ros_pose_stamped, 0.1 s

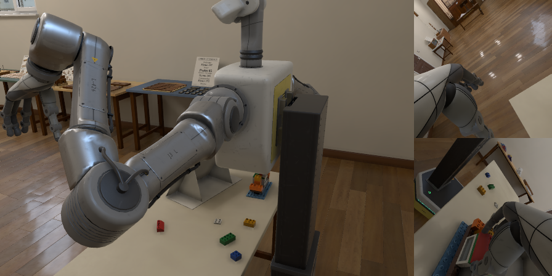R 153 -661 106, 28 2 -96, 4 100 4, 39, tips 12 12 134, 17 85 135, 7 48 68, -11 46 60. L 402 449 667, 0 0 -100, -100 0 0, 104, tips 9 10 133, 25 -112 135, 6 -113 135, -11 -113 131. Base. Camera -240 974 917, 38 -86 -34, -92 -40 -2
right_pose: {position: {x: 0.1533, y: -0.6606, z: 0.1065}, orientation: {x: 0.025, y: 0.990, z: 0.014, w: 0.141}}
right_gripper: {position: 0.0388}
right_thumb: {thumb_x: 0.0122, thumb_y: 0.0115, thumb_z: 0.1339}
right_index: {index_x: 0.0167, index_y: 0.0845, index_z: 0.1353}
right_middle: {middle_x: 0.0070, middle_y: 0.0484, middle_z: 0.0678}
right_ring: {ring_x: -0.0108, ring_y: 0.0464, ring_z: 0.0599}
left_pose: {position: {x: 0.4018, y: 0.4488, z: 0.6670}, orientation: {x: -0.707, y: 0.707, z: -0.001, w: 0.000}}
left_gripper: {position: 0.1037}
left_thumb: {thumb_x: 0.0088, thumb_y: 0.0100, thumb_z: 0.1331}
left_index: {index_x: 0.0249, index_y: -0.1124, index_z: 0.1349}
left_middle: {middle_x: 0.0065, middle_y: -0.1126, middle_z: 0.1353}
left_ring: {ring_x: -0.0113, ring_y: -0.1132, ring_z: 0.1313}
base: {forward: 0.0000, left: 0.0000, turn_left: 0.000}

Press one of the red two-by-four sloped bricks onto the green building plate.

right_pose: {position: {x: 0.1538, y: -0.6608, z: 0.1051}, orientation: {x: 0.024, y: 0.990, z: 0.015, w: 0.141}}
right_gripper: {position: 0.0404}
right_thumb: {thumb_x: 0.0121, thumb_y: 0.0102, thumb_z: 0.1339}
right_index: {index_x: 0.0165, index_y: 0.0851, index_z: 0.1358}
right_ring: {ring_x: -0.0115, ring_y: 0.0460, ring_z: 0.0600}
left_pose: {position: {x: 0.4021, y: 0.4483, z: 0.6671}, orientation: {x: -0.707, y: 0.707, z: -0.001, w: 0.000}}
